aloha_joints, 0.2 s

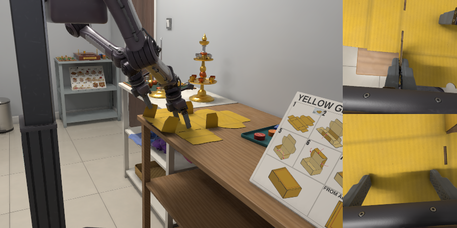R joints 25 -2 -59 53 -5 -57 64, 494 50 18, 35 0 -94, -1 -100 0, 99. L joints 14 52 -67 105 -10 -53 83, 390 193 69, 44 1 -90, -1 -100 -2, 3. Torso joints 925. Base. Camera -161 -1137 456, 43 86 -28, 90 -44 2
[0.240, 0.903, -1.165, 1.829, -0.173, -0.918, 1.445, 0.03, 0.434, -0.034, -1.036, 0.927, -0.083, -0.996, 1.118, 0.90, 0.925, 0.000, 0.000, 0.000]

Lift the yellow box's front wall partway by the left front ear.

[0.264, 0.830, -1.017, 1.754, -0.459, -0.904, 1.562, 0.01, 0.445, -0.056, -1.047, 0.868, -0.082, -0.983, 1.113, 0.91, 0.924, 0.000, 0.000, 0.000]
